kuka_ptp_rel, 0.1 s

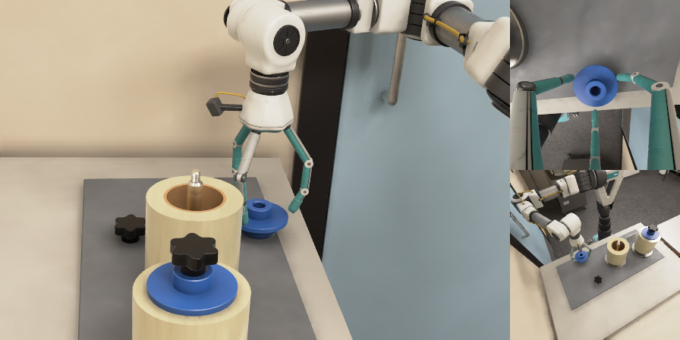R joints 122 92 -117 118 -91 91 -29, 374 -407 880, 0 0 -100, -57 -82 0, 96, tips 0 -53 199, 48 28 199, -47 28 199. Torso joints 289. Base. Camera 604 780 1524, -16 -89 -43, -99 15 7

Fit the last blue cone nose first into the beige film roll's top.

PTP_REL {A1 -0.07, A2 0.03, A3 -0.02, A4 -0.02, A5 -0.05, A6 -0.08, A7 -0.04}
GRIP(74.9)
SET_thumb({thumb_x 0.0, thumb_y 3.8, thumb_z 0.0})
SET_index({index_x -3.1, index_y -2.0, index_z 0.0})
SET_middle({middle_x 3.0, middle_y -1.9, middle_z 0.0})
